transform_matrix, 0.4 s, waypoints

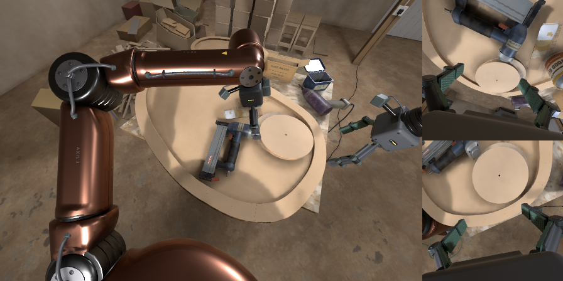R 730 -230 175, 6 34 -94, 98 -19 0, 138. L 720 34 176, 9 -33 -94, 96 27 0, 138. Camera 314 29 645, 47 22 -85, 43 -90 0
right matrix: 0.177 0.982 0.065 0.730 0.922 -0.189 0.338 -0.230 0.344 0.000 -0.939 0.175; gripper: 0.138
left matrix: -0.251 0.963 0.094 0.720 0.906 0.268 -0.327 0.034 -0.341 0.003 -0.940 0.176; gripper: 0.138

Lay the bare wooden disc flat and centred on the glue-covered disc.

right matrix: 0.576 0.802 0.157 0.724 0.772 -0.597 0.219 -0.196 0.270 -0.005 -0.963 0.071; gripper: 0.097
left matrix: -0.250 0.964 0.094 0.720 0.906 0.268 -0.327 0.034 -0.340 0.004 -0.940 0.176
